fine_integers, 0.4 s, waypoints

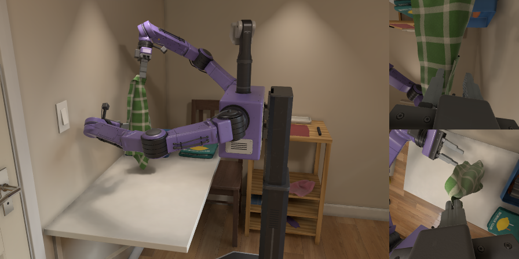R 516 -32 1260, 3 34 -94, 51 -82 -28, 2. L 594 56 1045, -15 -96 -22, 97 -18 13, 36. Base. Camera -71 1509 1526, 21 -93 -31, -98 -22 0
51617,-3237,126036,-27170,-7311,-1612,237,59382,5553,104452,15591,11656,-11065,3587,0,0,0

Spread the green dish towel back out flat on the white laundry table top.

51611,-3242,126048,-27157,-7329,-1616,0,59174,2233,103669,15629,11728,-11082,3187,-1,0,2
